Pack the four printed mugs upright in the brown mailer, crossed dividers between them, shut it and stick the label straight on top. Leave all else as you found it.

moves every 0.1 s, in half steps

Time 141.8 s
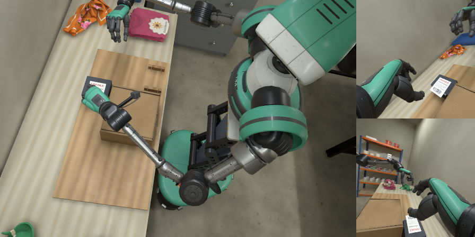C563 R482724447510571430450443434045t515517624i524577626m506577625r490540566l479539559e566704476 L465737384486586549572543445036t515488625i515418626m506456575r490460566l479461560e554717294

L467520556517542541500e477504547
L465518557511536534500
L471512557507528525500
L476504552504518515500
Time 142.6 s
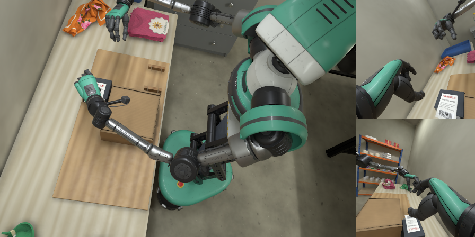C563 R482724448510571431450443434045t515517624i524577626m506577625r490540566l479539559e565703475 L457739399481578560543562434036t515488625i515418626m506456575r490460566l479461560e547717313

hold
hold
R500504500 L501502502
R500512500e498516494 L500512500e503518510
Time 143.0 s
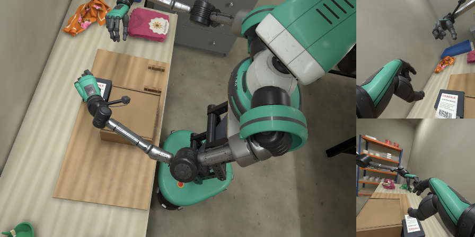C563 R482724448510571431450443434045t515517624i524577626m506577625r490540566l479539559e565703475 L457739400481578560543561434036t515488625i515418626m506456575r490460566l479461560e547717313

R500524500e496536491 L500526500e506538515
R500540500e496552491 L500540500e506554515
R498548501e495558489 L500548500e506558515
R498552501e495558489 L500554500e506558515
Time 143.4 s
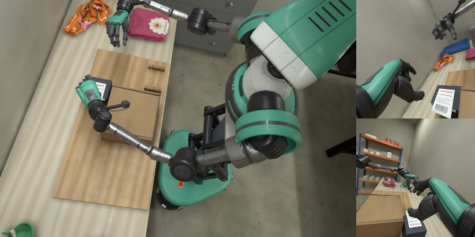C563 R482734448510571431450443434045t515517624i524577626m506577625r490540566l479539559e564712473 L457749399481578560543561434036t515488625i515418626m506456575r490460566l479461560e549727316

R500548500e496554493 L500548500e503552510
R502538499e499552496 L500538500e499548504
R500534500e499550498 L500534500e499546504
R500540500e498550499 L502540499e499548504
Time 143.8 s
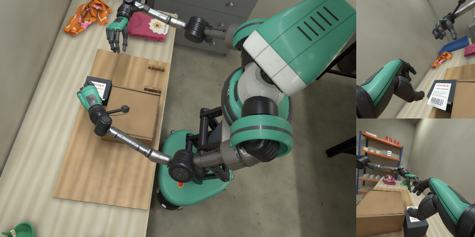C563 R482743448510571431450443434045t515517624i524577626m506577625r490540566l479539559e564724472 L457758399481578560543561434036t515488625i515418626m506456575r490460566l479461560e549738318

R500540500e498552499 L500540500e499548502
R500538500e499554498 L500538500500500500500e499548502
R500540500e498554499 L500540500e499550502
R500540500e498554499 L500540500e499550502
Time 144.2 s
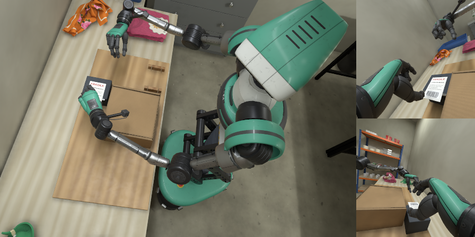C563 R481752448510571431450443434045t515517624i524577626m506577625r490540566l479539559e564735471 L457767399481578560543561434036t515488625i515418626m506456575r490460566l479461560e550749318

R502540499e498556499 L500540500e499550502
R500538500e499556498 L500540500e499550502
R500538500e497556497 L502540499e498552501
R500538500e497558497 L502538499e498552501
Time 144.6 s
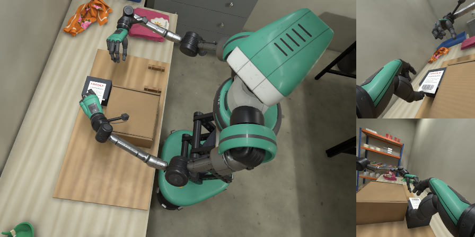C563 R481761448510571431450443434045t515517624i524577626m506577625r490540566l479539559e563747471 L457776399481578560543561434036t515488625i515418626m506456575r490460566l479461560e549759319

R502532499e497558497 L500532500e498552499
R502520499e497550497 L500518500e496544499
Re497526497 Le498524501
hold
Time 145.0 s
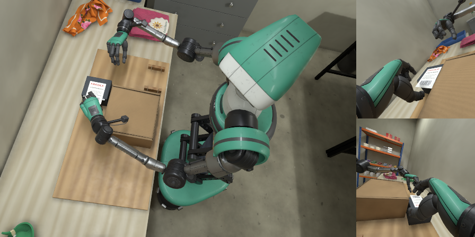C563 R481764448510571431450443434045t515517624i524577626m506577625r490540566l479539559e563757470 L457779399481578560543561434036t515488625i515418626m506456575r490460566l479461560e549768318

hold
hold
hold
L498516509500502500500t500498500i500502500e496496501
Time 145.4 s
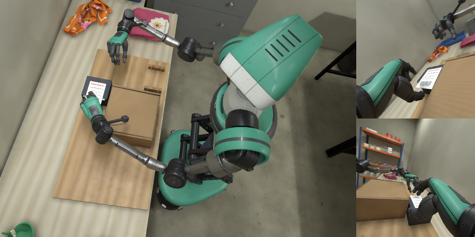C563 R482764448510571431450443434045t515517624i524577626m506577625r490540566l479539559e563756470 L457779399481578560543562434036t515488625i515418626m506456575r490460566l479461560e549768318

L496528516t500495500i500504500e492492500
L496530518i500505500e490492503
L496524516t500496500i500505500e491494504
L497518513t500496500i500506500e493494504
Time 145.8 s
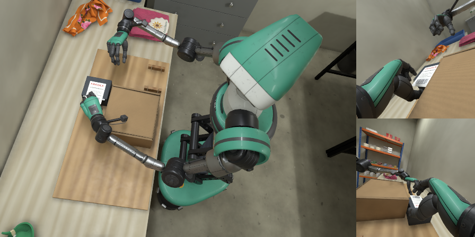C563 R482764448510571431450443434045t515517624i524577626m506577625r490540566l479539559e563756470 L456785403481578560543561434028t515483625i515424626m506456575r490460566l479461560e547766319

L497514511t500496500i500506500e493494504
L498508507t500496500i500506500
L499504502t500495500i500506500
L500502500t500495500i500506500
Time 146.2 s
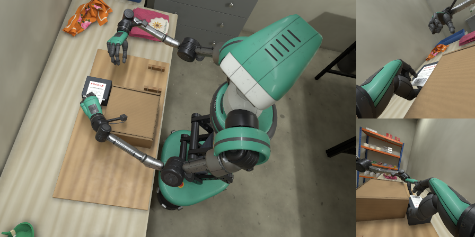C563 R482764448510571431450443434045t515517624i524577626m506577625r490540566l479539559e563756470 L456786404481578560543561434019t516478625i516431626m506457575r490460566l479461560e546766320

Lt500495500i500506500
Lt500495500i500506500
Lt499495500i500506500
Lt499494500i500507500
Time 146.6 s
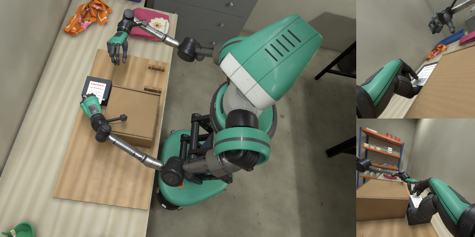C563 R482764448510571431450443434045t515517624i524577626m506577625r490540566l479539559e563756470 L456786404481578560543561434009t515472625i516439626m506457575r490460566l479461560e546766320

Lt500494500i501507500
Lt500494500i501507500
Lt500494499i501507499
Lt500497499i500504499
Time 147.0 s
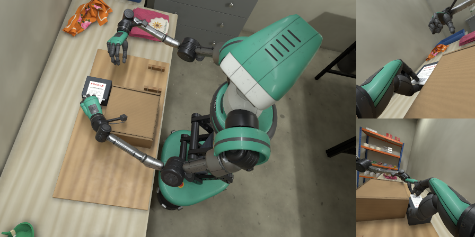C563 R482764448510571431450443434045t515517624i524577626m506577625r490540566l479539559e563756470 L456786404481578560543562434001t515466625i516445626m506457575r490460566l479461560e546766320

Lt501494498i501507497m500500498r500500498l500500499
Lt501493498i501508497m500500497r500500497l500500497
Lt501493498i502509497m500500497r500500497
Lm500500497r500500497l500500497
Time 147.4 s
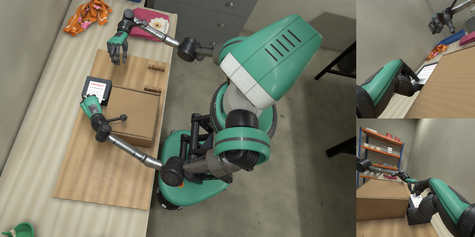C563 R482764448510571431450443434045t515517624i524577626m506577625r490540566l479539559e563756470 L456786404481578560543562434000t515465624i517445626m506456571r490460563l479461557e546766320

Lm500500497r500500497
Lm500500497r500500497l500499498
L501498502
L503478512m500500497r500499498l500499498
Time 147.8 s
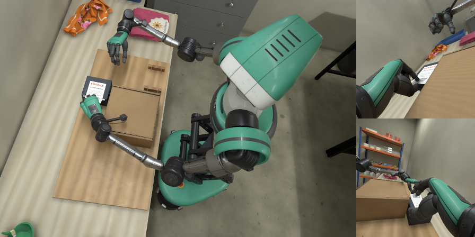C563 R482764448510571431450443434045t515517624i524577626m506577625r490540566l479539559e563756470 L456786405481578560543562434000t515464624i517446626m506456568r490460560l478460554e546766320

L504456524
L504442532
L505434534i500503499m500499499r500499499e476476496
L505432534e473468491
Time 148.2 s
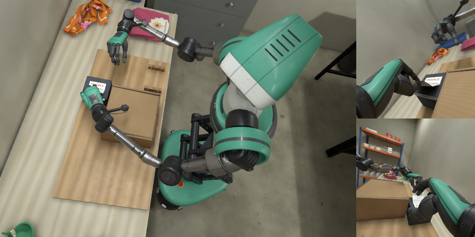C563 R482764448510571431450443434045t515517624i524577626m506577625r490540566l479539559e563756470 L457773411481578560543561433000t515462623i517450625m506456566r490458559l478459553e543763320

L504434532e474470496
L504438530
L505448526
L502468516
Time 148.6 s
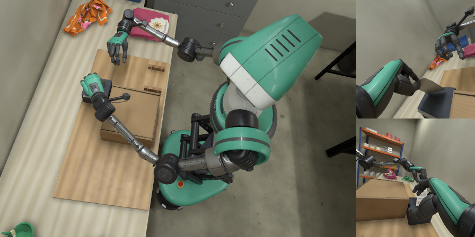C563 R482764448510571431450443434045t515517624i524577626m506577625r490540566l479539559e563756470 L457762417481578560543561433000t515462623i517450625m506455565r490458558l478459553e539757320

L502490506
Lt501497499
hold
R501498498t500503500i500497500m500498500 L501496496
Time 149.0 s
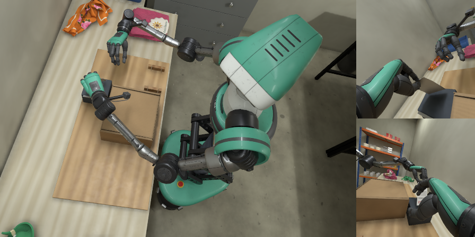C563 R482764448510571431450443434044t515517624i524577626m506577625r490540566l479539559e563756470 L457761417481578560543561433000t515462623i517450625m506455565r490458558l478459553e538757320

R504498491t500508500i500491500m500492500 L507488478501494502500
R507498480t500512500i500487500m500489500 L511478454501486504500
R511496470t500511500i500492500m500489500 L504466427502480506500
R511496464t500503500i500494500m500495500 L493454409504478507500
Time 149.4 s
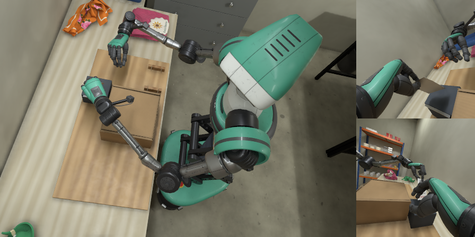C563 R483764443510571431450443434021t515529624i524565626m506565625r490540566l479539559e564759469 L458756406472577558548563439000t515462623i517450625m506455565r490458558l478459553e541759312

R513496455t500502500m500497500 L485450403504476507500
R514498451m500499500 L479452404502476506500
R515498448t501507499i499496499m500496499r500500499l500500499 L477452405502476506500
R515498448t501500500i500499500m501500500r499500500l500501500 L477452405502474506500
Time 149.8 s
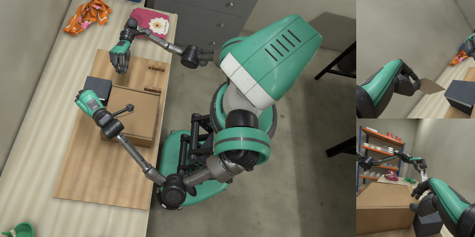C563 R486763433510571431450443434014t515532624i523561625m506562625r490540565l479539559e568764466 L453745385459574553555567449000t515462623i517450625m506455565r490458558l478459553e545759300

R515498446t500505499i500497499m500498499r500500499 L479452404502472508500
R513500447t500499501i500502500m500501501r500500501l500500501 L483452405502470508500
R509504448500502500500 L494452406503462510500
R506506451 L511458416503456512500
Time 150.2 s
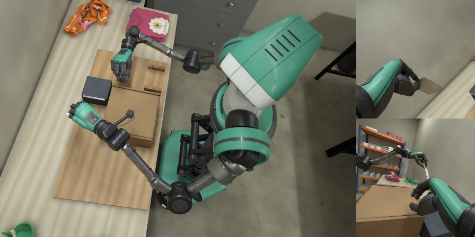C563 R488764421510572431450444434015t515532625i523562625m506562626r490540566l478539560e571768462 L450735365442570542561571465000t515462623i517450625m506455565r490458558l478459553e550760293

R496512470t500499500 L544480455504450514500t502497500
R487516491 L572502500502448514500
R486516502 L584518536504452514500
R487512499498500501500 L585528558503460510500t502496499i501504499e577572606
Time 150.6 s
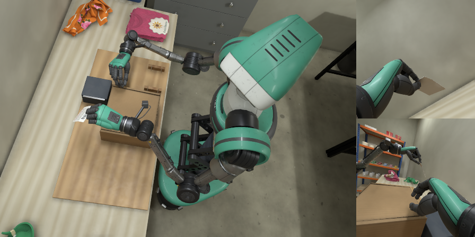C563 R486767419510571431450443435016t515531624i523563625m506563626r490540566l478539560e571769460 L463736364425563520562578489000t516462624i517449625m506455565r490458558l478459553e563775306

L585536571502466508500e563544576
R497502497 L584538575502472508500e542524541
L582538578500476508500i500505499e520510522
L583538580500476506500e499502519
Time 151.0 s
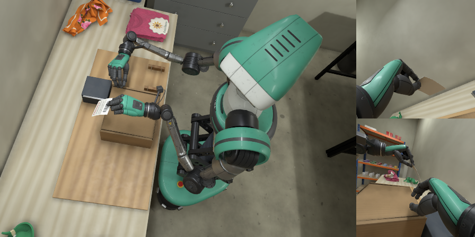C563 R485767418510571430450443435016t515531624i523563625m506563626r490540566l478539560e570769459 L480743378419558504558581502000t516462624i517450625m506455565r490458558l478459553e573782316

L584538577502476506500e483496523
L585538573502478506500t501495498e481496532
L577530556501480504500e496500538
L565516535501484504500
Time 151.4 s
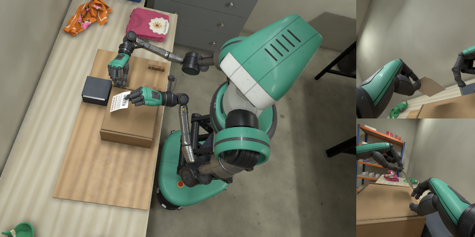C563 R485767418510571430450443435016t515531624i523563625m506563626r490540566l478539560e570769459 L497749390416554492553584513000t516462624i517450625m506455565r490458558l478459553e571781322

L541508516
L518506506500498500500
L503502503
hold
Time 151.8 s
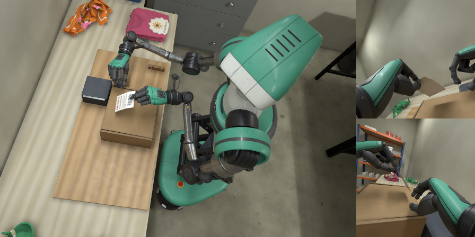C563 R485767418510571430450443435016t515531624i523563625m506563626r490540566l478539560e570769459 L500750391416554490552584514000t516462624i517450625m506455565r490458558l478459553e573782324

hold
hold
R501500498 L502520499493506504500
R502502493 L504540499486512508500
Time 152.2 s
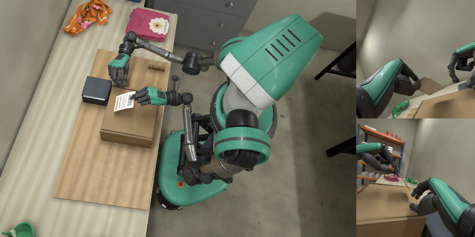C563 R485768418510571430450443435016t515531624i523563625m506563626r490540566l478539560e570769459 L500753392415552491551585509000t516462624i517450625m506455565r490458558l478459553e573782323

R502504491 L503550497484512510500
R499504490 L504548499489510507500
R500504492 L510544499495506503500
R502504491 L518540499
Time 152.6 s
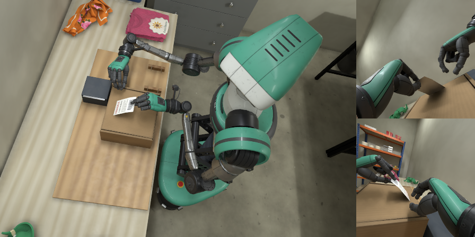C563 R485769416510571430450443435016t515531624i523563625m506563626r490540566l478539560e570769458 L502762391412548493548588501000t516462624i517450625m506455565r490458558l478459553e575782314

R502502491 L524536498
R502502491 L526534495
R500502492 L528534495
R500502494 L528534497e512502489
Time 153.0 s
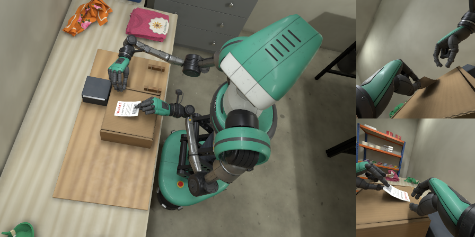C563 R486769414510571430450443435016t515531624i523563625m506563626r490540566l478539560e571770458 L508770391412548492548588501000t516462624i517450625m506455565r490458558l478459553e579782312

R500502494 L526532497
R500502494 L522528496
R501502496 L514518496
hold
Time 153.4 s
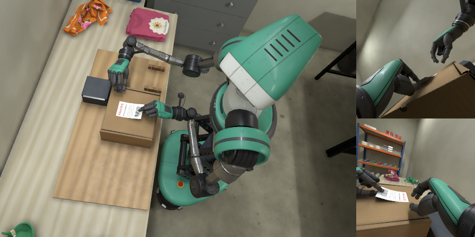C563 R486770413510571430450443435016t515531624i523563625m506563626r490540566l478539560e571770457 L511775390412548492548588501000t517462624i517450625m506455565r490458558l478459553e581783310

hold
hold
hold
hold
R504498499
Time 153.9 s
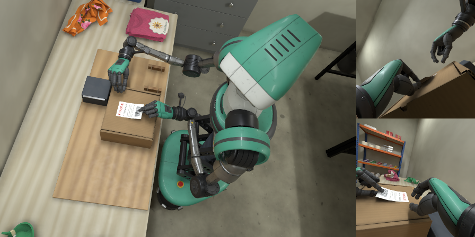C563 R486770413510571430450443435016t515531624i523563625m506563626r490540566l478539560e571770457 L511775390412548492548588501000t517462624i517450625m506455565r490458558l478459553e581783310

hold
hold
Lt499494499i501506498
hold
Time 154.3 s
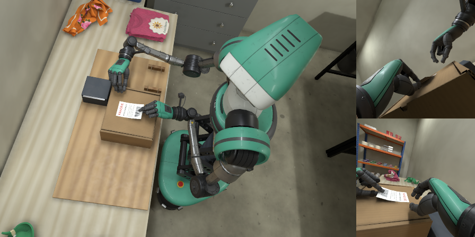C563 R486770413510571430450443435016t515531624i523563625m506563626r490540566l478539560e571771457 L511775390412548492548588501000t517462624i517450625m506455565r490458558l478459553e581783310

R501498496
R503500479
R504504460
R507506447
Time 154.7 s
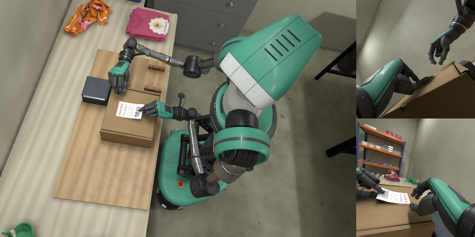C563 R486770409510571430450443435016t515531624i523563625m506563626r490540566l478539560e572771455 L511775390412548492548588501000t516462624i517449625m506455565r490458558l478459553e581783310

R505504441e505508488
R507504438e505504497
R507506440e504506493
R506512451e505506486
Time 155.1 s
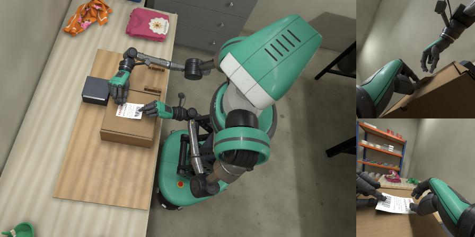C563 R487772397510571431450443435016t515531624i523563625m506563626r490540566l478539560e573773453 L511775390412548492548588501000t516462624i517449625m506455565r490458558l478459553e581783310

R504518462e505504495
R502520477e503500505
R500520492e503500510
R500512500
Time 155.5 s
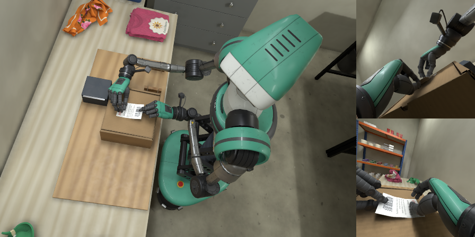C563 R488775391510571430450443435013t517535624i523563625m506563626r490540566l478539560e573773453 L511775390412548492548588501000t516461624i517449625m506455565r490458558l478459553e581783310

R500508500
Rt497495501
R500504500t496494501
Rt496493502 Lt500496499i501505499
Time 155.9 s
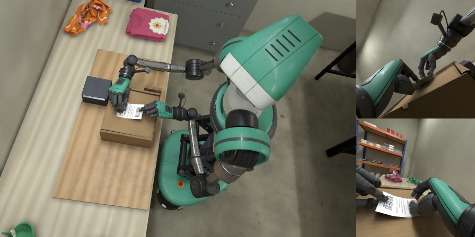C563 R488776391510571430450443435012t517535623i523563625m506563626r490540566l478539560e573773454 L511775390412548492548588501000t516461624i517450625m506455565r490458558l478459553e581783310

R500506500t495492502 Lt500499500i500502500
R498508501 Lt500501500i500499500
Rt494491502 Lt500501500
Rt494490502 Lt500502499i500498500
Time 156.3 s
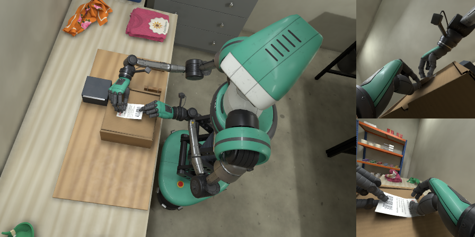C563 R488776391510571430450443435012t518535624i523563625m506563626r490540566l478539560e573773454 L512775390412548492548588501000t516463625i517449625m506455565r490458558l478459553e581783310

R500508500t493489502 Lt500502499i499497500
Rt493488502 Lt500506500i499492500m500500501r500500501l500500501
Rt492487502 Lt500512500i499487500m500500502r500500503l500501503
Lt500514500i499488500m500500502r500500504l500501504
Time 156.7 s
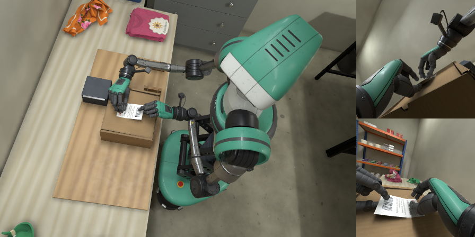C563 R488776391510571430450443435012t517535624i523563625m506563626r490540566l478539560e573773454 L511775390412548492548588501006t516470624i516441625m506455567r490458560l478460554e581783310

Rt492486501 Lt499511499m500502505l501501504
Rt491485501 L504500501t498510500l501501503
L515502500m500500505r499500502l500500502
Rt490485502 L525502500t498510501m500500502
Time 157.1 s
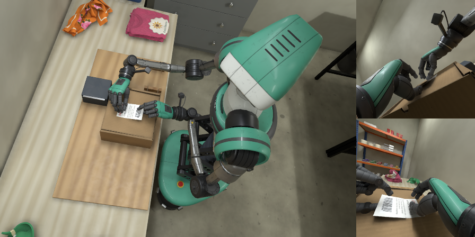C563 R488776391510571430450443435013t517534623i523563625m506563626r490540566l478539560e573773454 L511774390412547492547588501013t516474623i515434625m506457572r490458563l479461559e581783310

Rt490484502 L534502497m500500502l500500501
Rt490484502 L534502497r500501501
Rt490484502 L534502495t498509501m500499501
Rt490483502 L534502495m500499501r500501501
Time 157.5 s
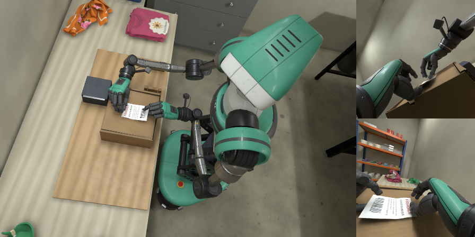C563 R488775391509571430450443435014t514534623i523563625m506563626r490540566l478539560e573773454 L518774389412547493547588501016t515476624i515433625m506457574r490459565l478461560e584783309

L522502496r500501501
Rt492482502
Lt499507501
Rt493481502
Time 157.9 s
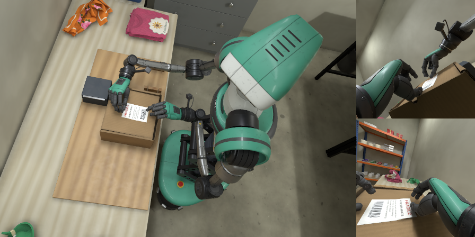C563 R488775391509571430450442435014t514533623i523563625m506563626r490540566l478539560e573773454 L521773389412547492547588501017t515477624i515433625m506456574r490460566l478461560e586783308

R502512501 L502504499t499506501
R520512499t494480503 L497486497
R541512498 L491468490t499505500
R557514496t498478503 L482452472t500499500
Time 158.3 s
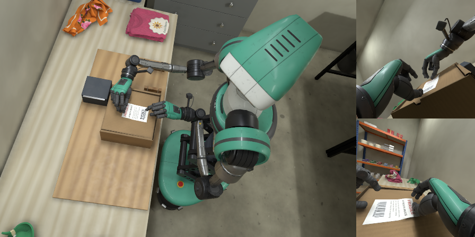C563 R491775391509571430450442435011t508536623i523563625m506563626r490540566l478539560e577775455 L520770388413548492548588501022t514482625i515433625m506456574r490460566l478461560e585783308

R562514492t501476503 L477450450t501493499e483484457
R562514492t502476503 L468460432t501491499e482476439
R562514490t504476503 L459470422e485470427
R562516490t505477503 L456476420t500497500e489464424
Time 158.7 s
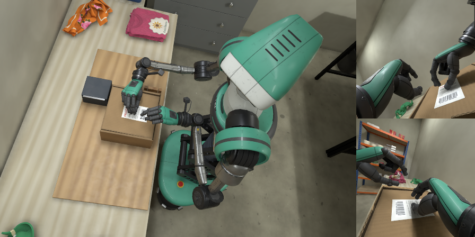C563 R504775390508571430450442435014t511533624i523563625m506563626r490540566l478539560e587779457 L513762375413548493548588501014t515474624i515433625m506456574r490460566l478461560e582778296

R557514489t504477502 L459476424
R540512473t503477502 L467480438
R517512461 L476486457
R477512469t500481501 L487494474
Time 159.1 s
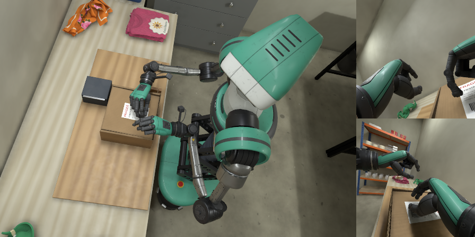C563 R511775385509571430450442435020t518527625i523563625m506563626r490540566l478539560e593780457 L506758362412548493548588501013t515473624i515433625m506456574r490460566l478461560e581771283

R443512488t497484501
R423512499t495488501
R420510509t490492501
R422510518t487494501
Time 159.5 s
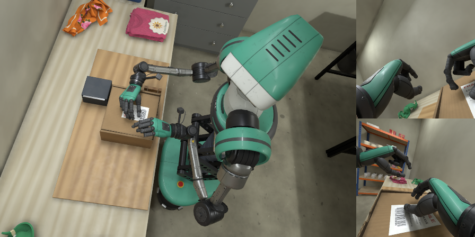C563 R499775384511571430450443435026t529522625i523563625m506563626r490540566l478539560e581777453 L506758361412548492548588501013t515473624i515433625m506456574r490460566l478461560e581770282

R433510528t485496501 L496500501
R461510547t483497500
R492508564t482497500
R526510553t484495500
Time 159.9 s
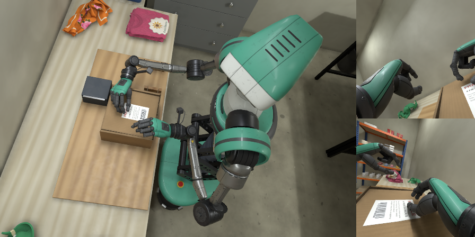C563 R490775392510571430450443435017t520531624i523563625m506563626r490540566l478539560e576774455 L506758360412548492548588501013t515473624i515433625m506456574r490460566l478461560e581770282

R553510530t483493500
R570510508t487491500
R578510498
R581510493t495487502
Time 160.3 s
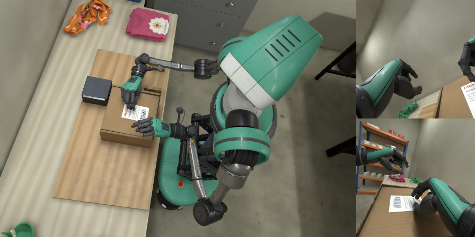C563 R503776395509571430450442435010t505537621i523563625m506563626r490540566l478539560e588778459 L506758361412548492548588501013t515473624i515433625m506456574r490460566l478461560e581770282

R575502495t497485503
R556478502t500484504
R533452516t502485503
R507440550t509494502
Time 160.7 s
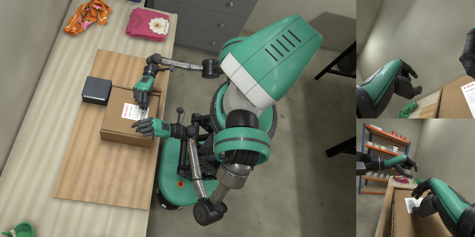C563 R515771396509571430450443435024t504523625i523563625m506563626r490540566l478539560e597779463 L506758361412548492548588501013t515473624i515433625m506456574r490460566l478461560e581770282

R488442582t510505500
R480446596t508509500
R480450596t504507499
R484458581500498500500
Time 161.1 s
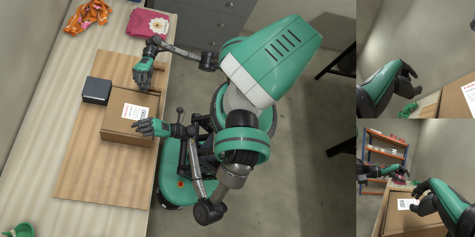C563 R511759415509571430450443435018t514530625i523563625m506563626r490540566l478539560e593774471 L506758361412548492548588501013t515473624i515433625m506456574r490460566l478461560e581770282

R487468559t501502500
R492482531t501501500
hold
hold
